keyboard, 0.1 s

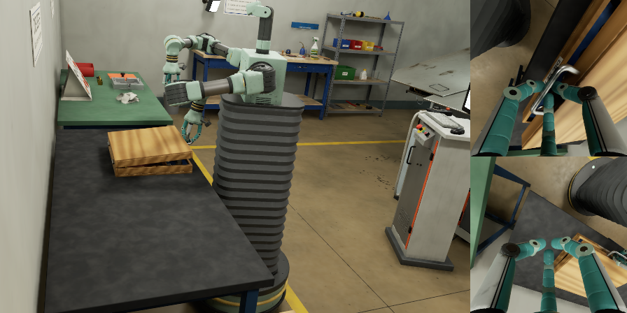R -293 509 2201, 0 100 -1, 35 -1 -94, 12, tips 0 -14 146, 12 7 147, -12 7 147. L -157 667 1880, -21 98 -8, -15 -11 -98, 13, tips 0 14 146, 13 -7 147, -12 -7 147. Base. Camera 761, 4 36 93, 99 -10 0

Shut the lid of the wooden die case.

L> d1 f5 x2
